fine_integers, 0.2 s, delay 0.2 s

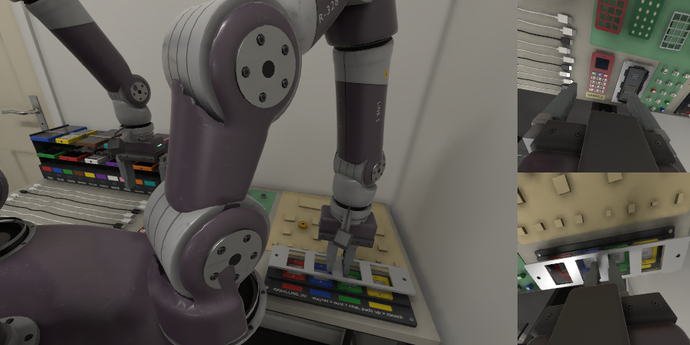R 267 -366 54, -1 0 -100, -2 -100 0, 19. L 332 92 143, 0 0 -100, 0 -100 0, 94. Base. Camera -128 -286 438, 88 19 -44, 22 -98 1
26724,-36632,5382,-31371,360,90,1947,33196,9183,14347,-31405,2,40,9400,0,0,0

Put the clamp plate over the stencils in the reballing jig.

26642,-36595,5282,-31377,365,76,1133,33183,9193,14349,-31405,2,19,9400,-19,-15,0
